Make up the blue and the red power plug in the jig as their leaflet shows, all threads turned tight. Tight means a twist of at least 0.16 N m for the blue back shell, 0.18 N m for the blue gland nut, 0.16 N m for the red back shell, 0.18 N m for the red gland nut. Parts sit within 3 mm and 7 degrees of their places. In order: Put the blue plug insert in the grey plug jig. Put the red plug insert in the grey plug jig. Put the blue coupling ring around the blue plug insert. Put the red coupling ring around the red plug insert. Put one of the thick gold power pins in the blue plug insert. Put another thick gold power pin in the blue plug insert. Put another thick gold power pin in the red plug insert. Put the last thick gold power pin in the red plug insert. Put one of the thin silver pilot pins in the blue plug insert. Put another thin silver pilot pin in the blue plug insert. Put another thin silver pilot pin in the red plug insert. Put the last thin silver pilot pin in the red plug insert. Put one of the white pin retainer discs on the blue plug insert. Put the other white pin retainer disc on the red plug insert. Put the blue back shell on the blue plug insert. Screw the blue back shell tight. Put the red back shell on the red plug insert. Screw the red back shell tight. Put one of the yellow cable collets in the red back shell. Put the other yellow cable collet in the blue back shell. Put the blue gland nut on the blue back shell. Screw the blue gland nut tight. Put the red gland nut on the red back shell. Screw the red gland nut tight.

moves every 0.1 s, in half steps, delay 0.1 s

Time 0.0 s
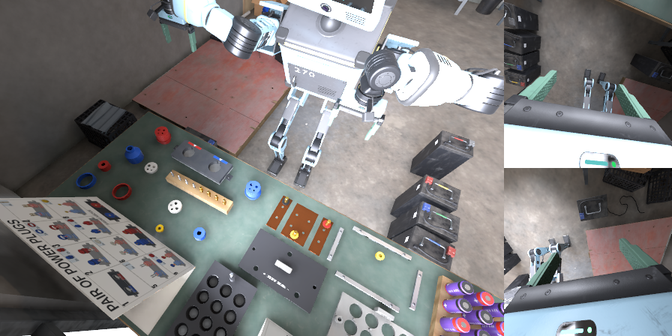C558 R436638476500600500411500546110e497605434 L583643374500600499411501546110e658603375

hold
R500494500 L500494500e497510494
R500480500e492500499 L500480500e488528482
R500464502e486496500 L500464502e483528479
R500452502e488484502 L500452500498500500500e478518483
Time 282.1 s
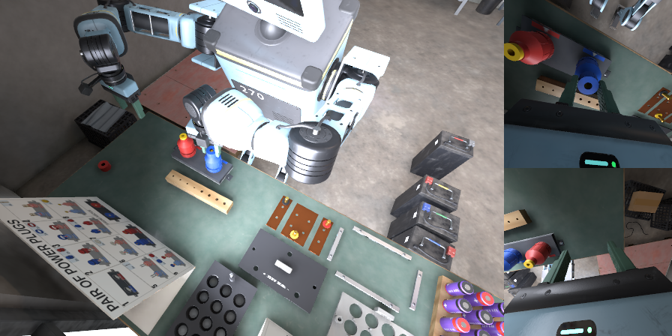C558 R406648395500600501414499551070e389607469 L473662363500600500586500449036e533596317

L500500500502608502500
L500500500502608502500
L500500500500610502500e500508498
L500500502500610502500
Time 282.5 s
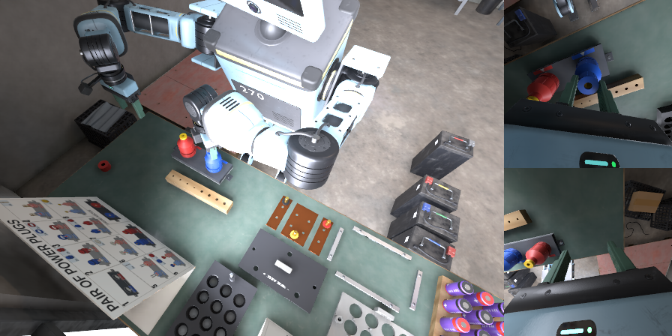C558 R406648395500600501414499551070e389607469 L473662363500600500511500401036e533599316

L500500500502610500500
L500500500502610500500
L500500500502610502500e502506498
L500500502502610502500
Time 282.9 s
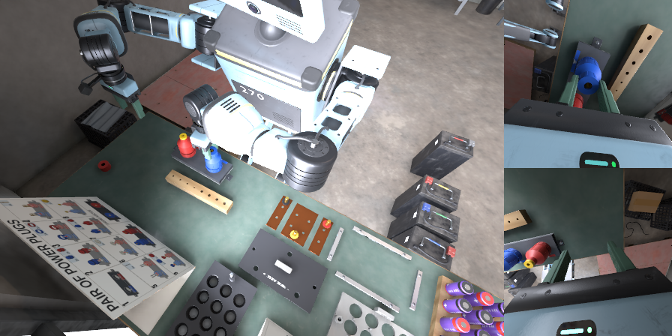C558 R406648395500600501414499551070e389607469 L473662363500600500443500418036e533601316

L500500502500610500500
L500500500500610500500
L500500500502610500500
L500500500502608500500
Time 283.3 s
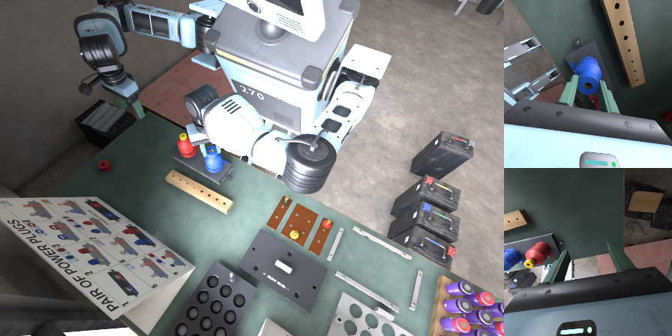C558 R406648395500600501414499551070e389607469 L473662363500600500401499487036e533604315

L500500500500608502500
L500500500500610502500e500500500
L500500500500610502500
L500500500500610502500
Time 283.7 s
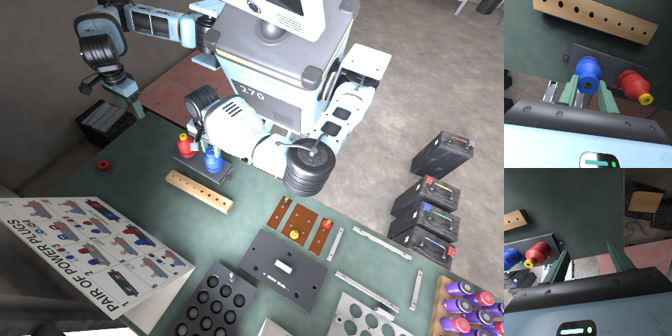C558 R407648395500600501414499551070e389607469 L473662363499600500423499563036e533605315

L500500500500610502500
L500500500500610500500
L500500500500610500500
L500500502500610502500
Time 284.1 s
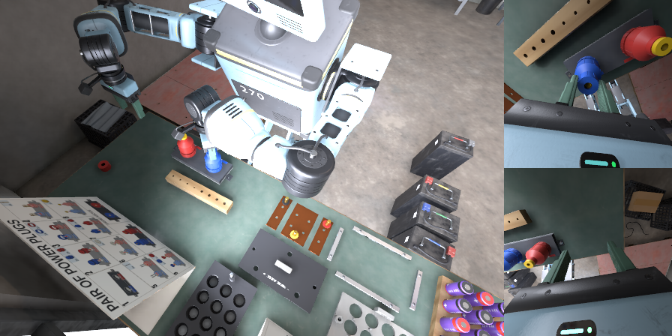C558 R406648395500600501414499551070e389607469 L473662363500600500494500600036e533607315

L500500502500602502500e500500500
L500500502502564500500
L500498500502522500500
hold
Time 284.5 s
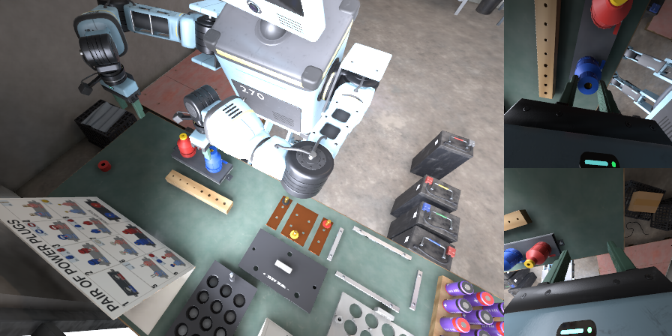C558 R407648395500600501414499551070e389607469 L473662363500600500550500586036e533608315

hold
L500500502500500500500
hold
L500498502500500500510
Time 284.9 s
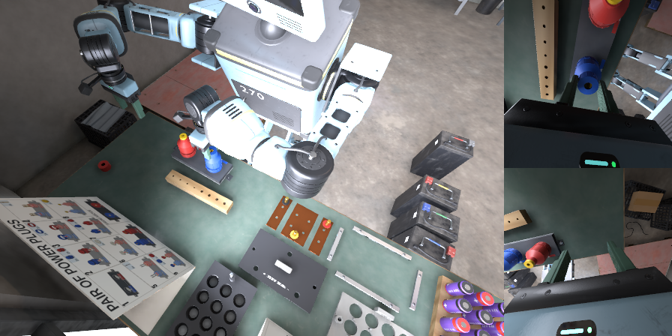C558 R407648395500600501414499551070e389607469 L473662363500600500550500586036e533608315

L500498500502500500508
L500500500
hold
L500500500500476500500
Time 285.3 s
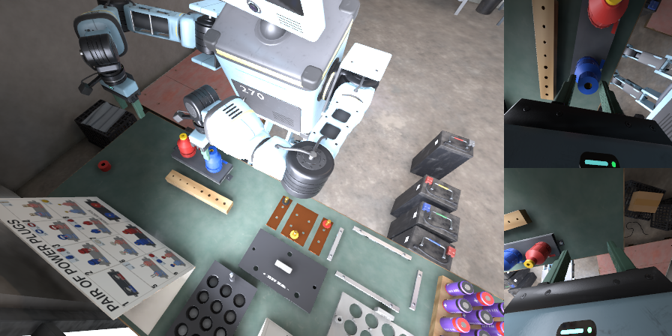C558 R407648395500600501414499551070e389607469 L473662364500600501551499586044e533608315

L500500500500432498500
L500500500500402498500
L500500500500394498500
L500500500500392500500
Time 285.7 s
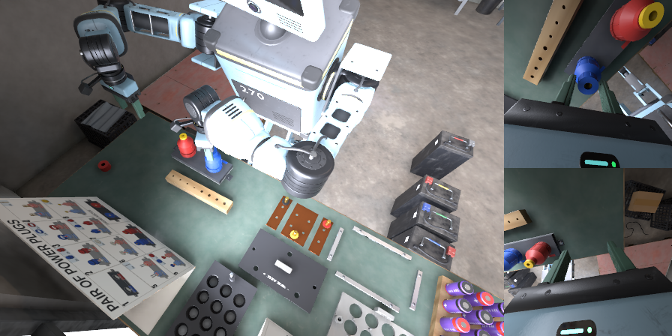C558 R406648395500600501414499551070e389607469 L473662364500600501490499599044e533607315

L498500500498392500500
L500500500500392498500e498488502
L500500500500392498500
L500500498500392498500
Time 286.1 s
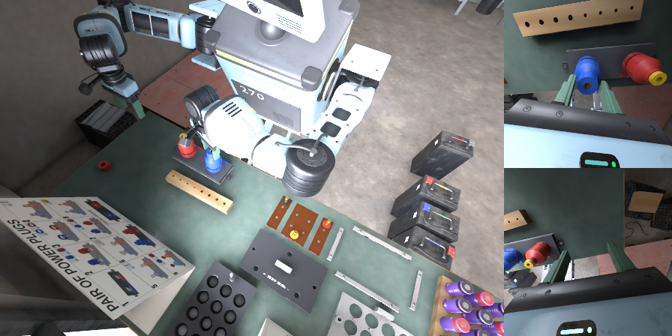C558 R406648395500600501414499551070e389607469 L473662364500600500421500561044e533605315

L500498500500392498500
L500500500500390498500
L500500500500390500500
L500500500500392500500
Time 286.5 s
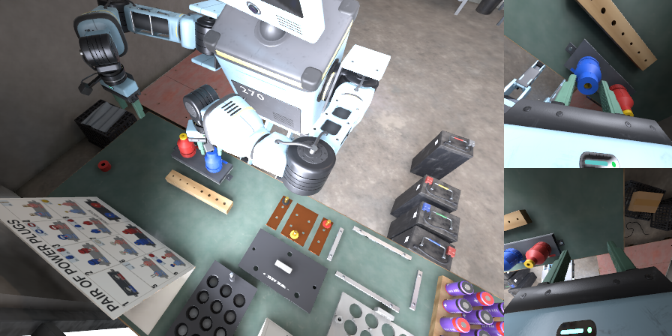C558 R406648395500600501414499551070e389607469 L473662364499600500401500484044e533604315

L500500500500392498500
L500500500500392498500e499482504
L500500500498392498500
L500500500498392498500
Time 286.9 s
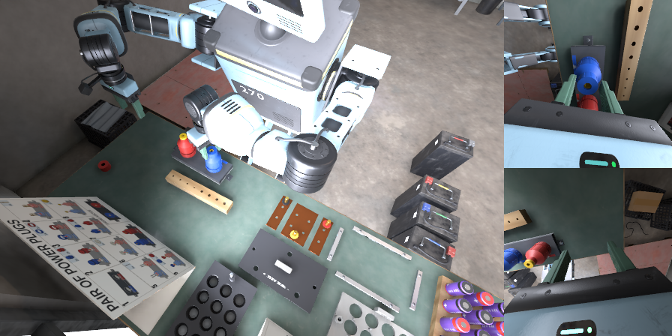C558 R406648395500600501414499551070e389606469 L473662363500600500444500417044e533601316

L502502500500392498500
L500500500500416500500
L500500500500458500500
hold
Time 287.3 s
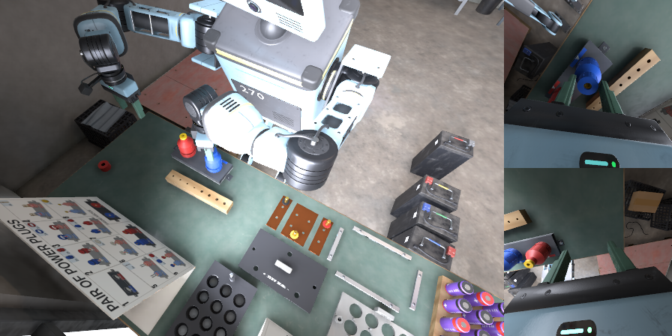C558 R407648395500600501414499551070e389606469 L473662364500600500499500400044e533600316

hold
L500500500500502500487
hold
hold
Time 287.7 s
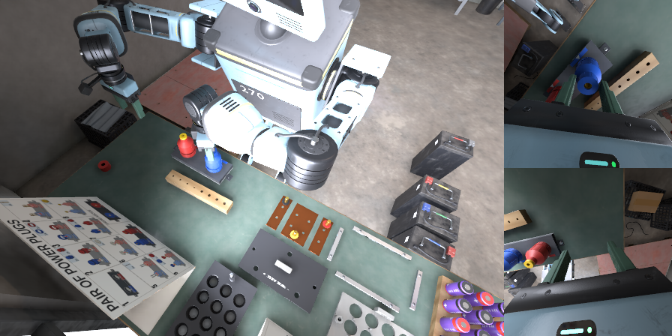C558 R406648395500600501414499551070e389606469 L473662364500600500499500400036e533600316

hold
L500500500500524502500
L500500500500568502500
L500500500500598502500
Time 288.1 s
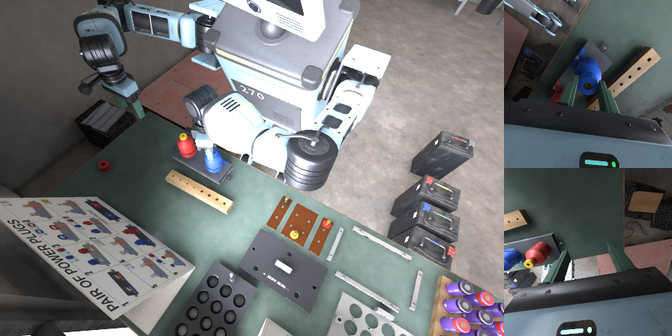C558 R406648395500600501414499551070e389606469 L473662364500600500476500403036e533601316

L498500500500606500500
L500500500500608500500
L500500500502610502500e502504498
L500500500502610502500
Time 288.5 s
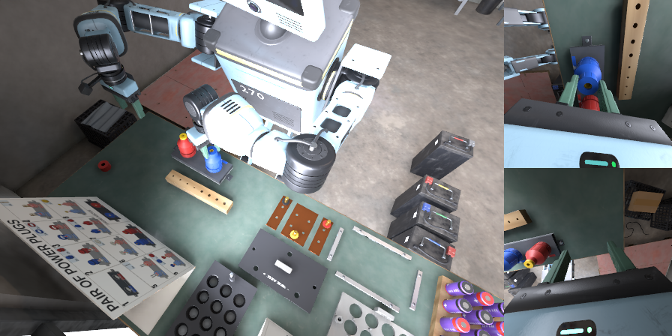C558 R406648395500600501414499551070e389606469 L473662364500600500413500450036e533603316

L500500500500610502500
L500500500500608502500
L498500500502608502500
L498500500502610502500
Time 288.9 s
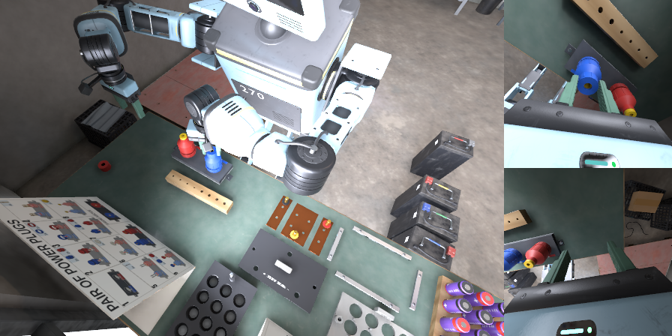C558 R406648395500600501414499551070e389606469 L473662363500600500404500529036e533605315

L498500500500610502500
L500500502500600502500
L500500502502582502500e502500498
L500500502502564502500
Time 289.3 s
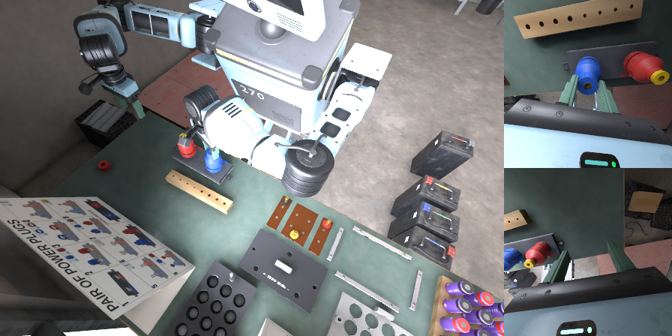C558 R406648395500600501414499551070e389606469 L473662363500600500448500586036e533606315

L500500500502548502500
L500500500502530500500
hold
L500500500500504500500
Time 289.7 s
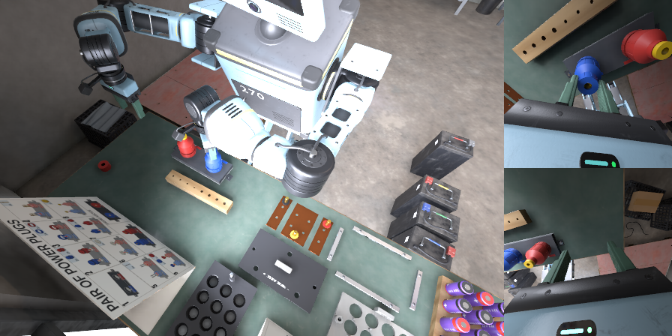C558 R406648395500600501414499551070e389607469 L473662363500600501470499595036e533607315

hold
hold
L500500500500512500500
L500500500500522500500
L500500500500516500500
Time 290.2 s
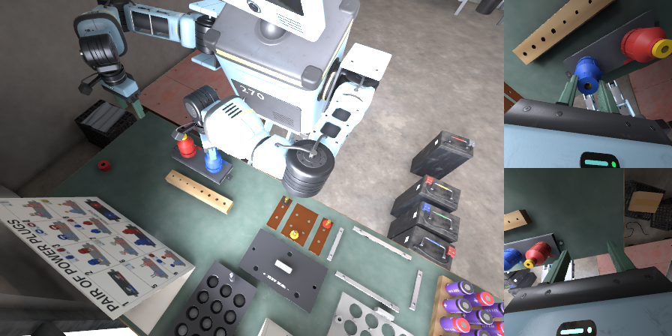C558 R406648395500600501414499551070e389607469 L473662363500600500475500597036e533607315

hold
hold
L500500500500514500500
L500500500500524502500
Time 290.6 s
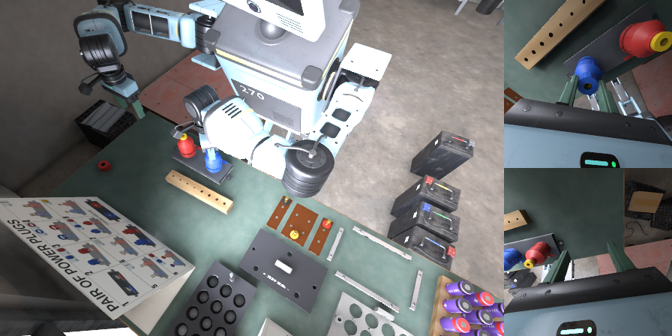C558 R406648395500600501414499551070e389607469 L473662363500600500481500598036e533607315

L500500500500518502500
L500500500502508500500
hold
hold
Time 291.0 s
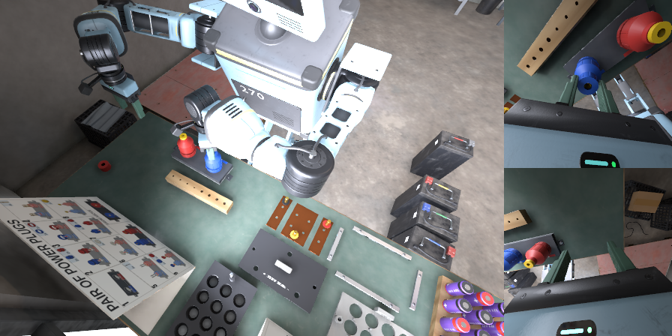C558 R406648395500600501414499551070e389607469 L473662363500600500491500600036e533607315

L500500500500502500511
hold
hold
hold
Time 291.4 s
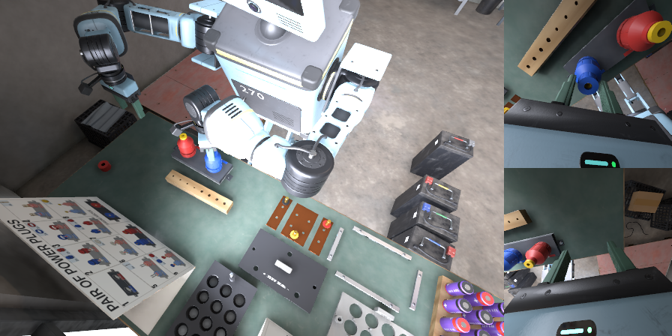C558 R406648395500600501414499551070e389607469 L473662363500600500491500600047e533607315

hold
hold
R480510481 L504470499
R459524462500500500493 L513442492500498500503
R437536441 L545442468500488500500
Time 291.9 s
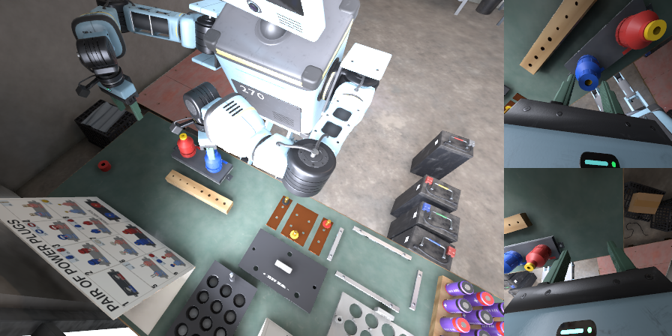C558 R402650391500600501414500551070e388607466 L474656363500600500491500600050e535604314

R423544427500500500488 L581456442500480500503
R418548420 L603474427500474500500e618486451
R418550420500502502495 L609486424500468498503e629490459
R419556424 L609494426500464498500e636500468
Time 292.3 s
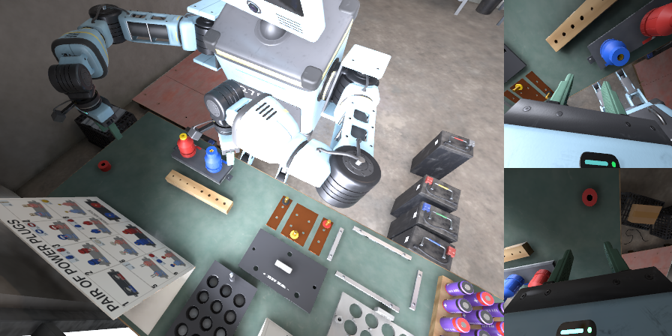C558 R385661375501600501414500551053e386609451 L494649349499600500472500596056e558600305

R427562431e502512430 L607498426500462498504e640506481
R452564455 L609500426500460498500e642508493
R479556479 L609498424500460498503e647510506
R495542495 L611500426500460498500e645514520
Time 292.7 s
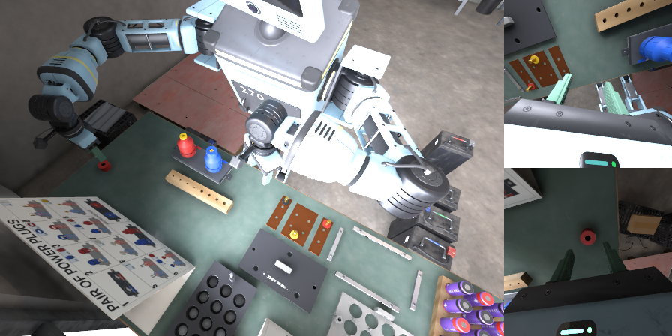C558 R374674365500600501414500552053e387613440 L518649332499600500445499584063e589602303

R498526500 L609500426500460498503e637514533
R498512500 L607498426500462500500e631512546
L607500424500464500503
L605500426498468498500
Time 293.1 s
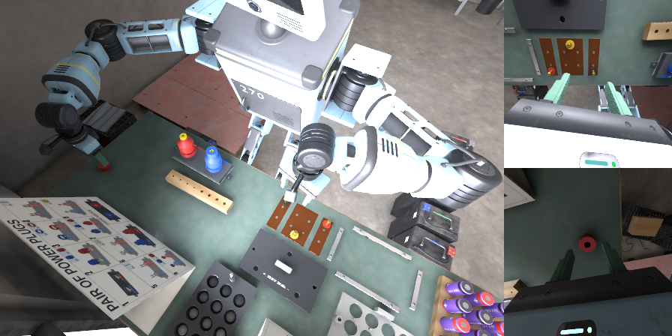C558 R374677364500600501414499552053e387613440 L542648316499600501424499565069e618605313

L601502429498472498500
L581498442500480500500
L558498459500488500500
L531500478
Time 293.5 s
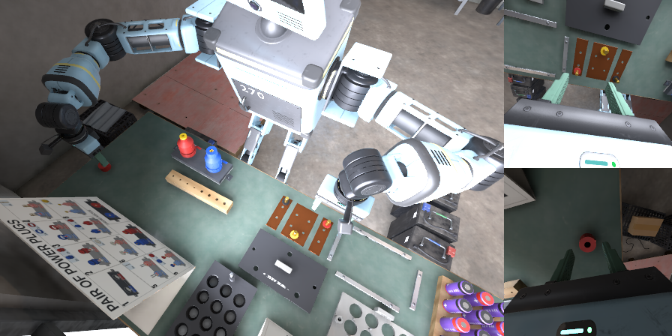C558 R374677365500600501414499552053e387613440 L560648304499600501414499552069e633608323

hold
R500500500
hold
hold
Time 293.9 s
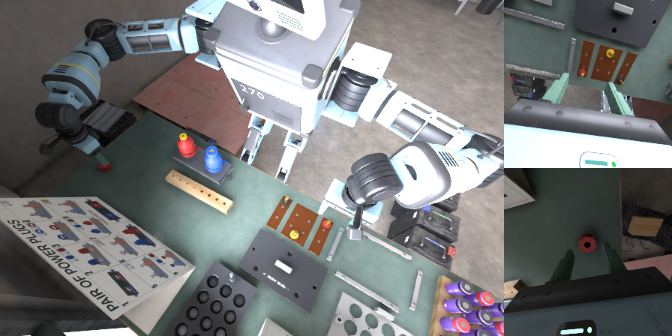C558 R374677364500600501414499552053e387613440 L561649303499600500414499552069e634608324

hold
R502522500
R502544502
R500546502
R500534500498500500500
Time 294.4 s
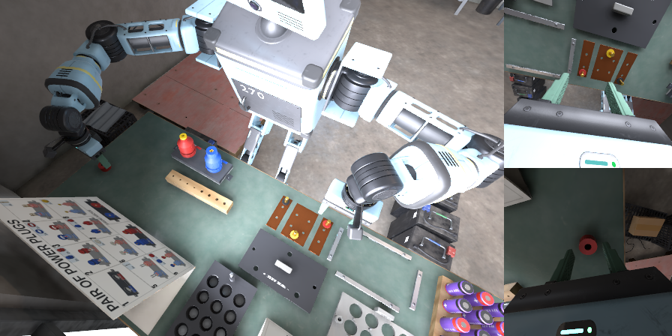C558 R374683365500600501414499552053e387616440 L561649303500600500414499552069e634608324

R500518500
R500506500
R500500500
hold
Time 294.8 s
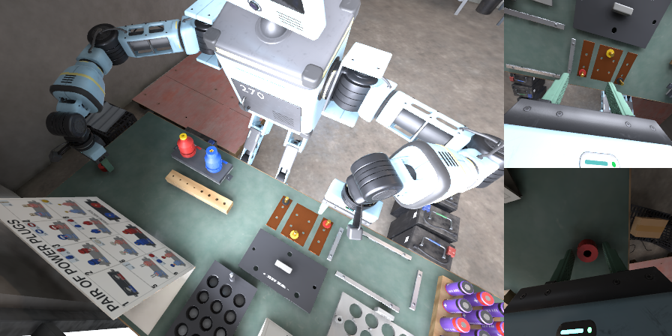C558 R374687365500600500414500552053e387617440 L561649303499600500414499552069e634608324

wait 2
R500500500500500500460
R500500500500500500460
R500500500500500500460
R500500500500500500464
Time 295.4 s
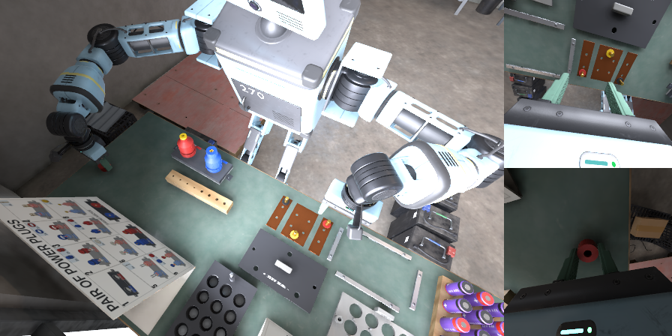C558 R374687365500600500414500552035e387617440 L561649303500600500414499552069e634608324

hold
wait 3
R502472500500492500500
R510442501500478500500
R531420506500450500500
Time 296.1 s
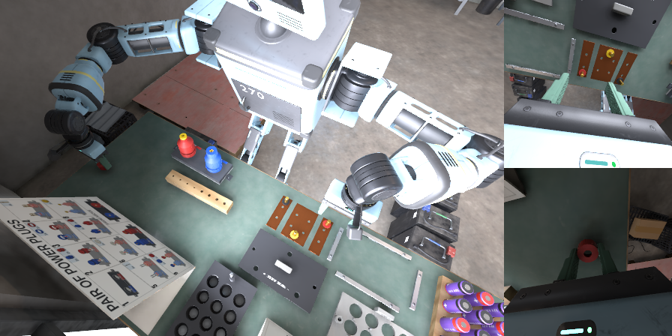C558 R375680365500600500411500545035e387615441 L561649303500600500414499552069e634608324

R555414512500422500500
R571424516502408500500
R576442517502402498500
R578458517502400498500e499482510
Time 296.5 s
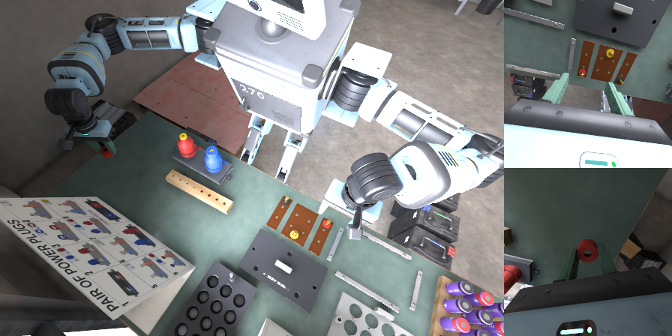C558 R389664368499600500402500482035e386610445 L561649303499600500414499552069e634608324

R578464517500400498500e499484508
R576470517500400498500e499488504 L500498500e500496500
R575470514500400500500e500490500
R576474517500400500500e501492496
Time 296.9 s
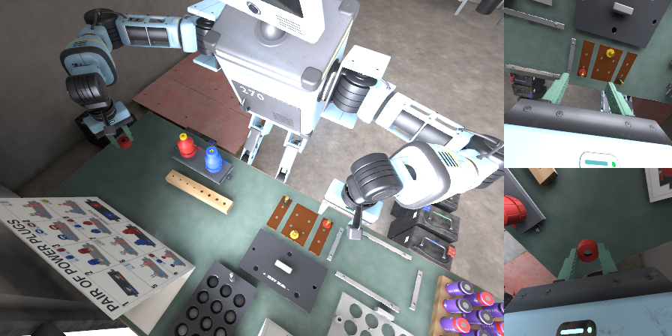C558 R406657371500600500441500419035e386607446 L561648303499600500414499552069e634608324

R576476517502400498500e502488488
R577474515502400498500
R578474517500400500500
R584474520500402498500
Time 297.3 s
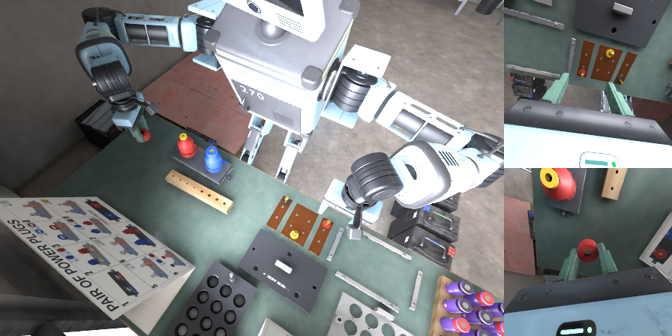C558 R423652375499600500513500401035e387605443 L561649303500600500414499552069e634608324

R590476518500402498500e505488464
R600484520500404498500e508482453
R600494522500412500500
R571516516500440500500
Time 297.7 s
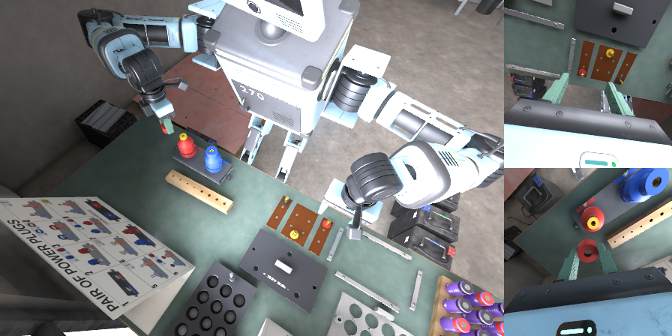C558 R443648380499600500574501433035e389602433 L561648303500600500414499552069e634608324

R537538509500468498500
R512538504
R502526500
R500512500500500500500
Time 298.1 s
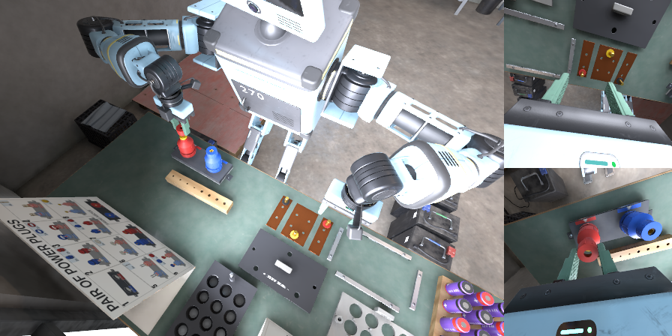C558 R448655381500600500583500445035e389606430 L561648303500600500414499552069e634608324

R500504500
hold
hold
R500500500
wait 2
R500502498
R497506495
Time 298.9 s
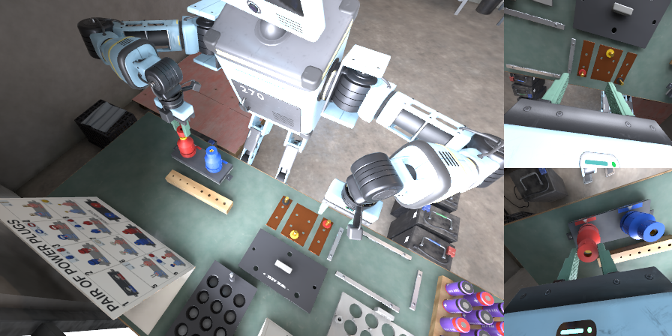C558 R448656381500600500583500445035e389606430 L561648303499600500414499552069e634608324

R497508495
R498508498
R500508498
R500508500
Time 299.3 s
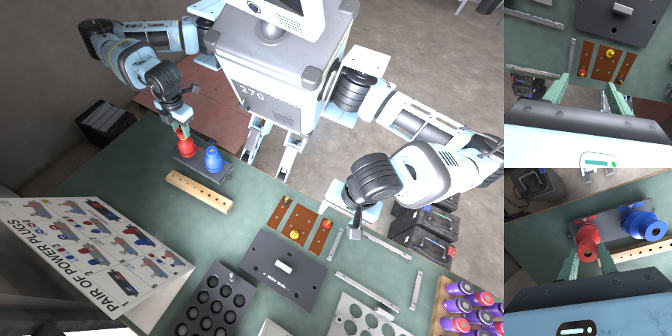C558 R448657380500600500583500445035e389607430 L561648303499600500414499552069e634608324

R500508500
R500510500
R500508500
R500506500
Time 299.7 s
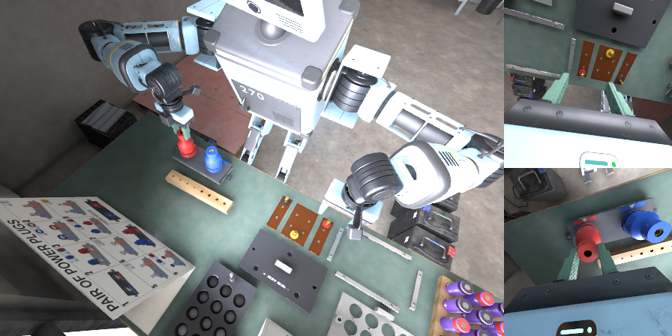C558 R448659380500600500583500445035e389608430 L561648303499600500414499552069e634608324

R500504500
R500504500
R500504500
R500504500
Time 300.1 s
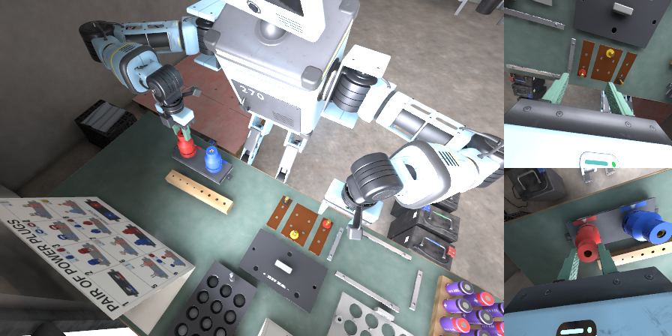C558 R448660380500600500583500445035e389609430 L561648303499600500414499552069e634608324

R500504500
hold
R500502500
R500504500
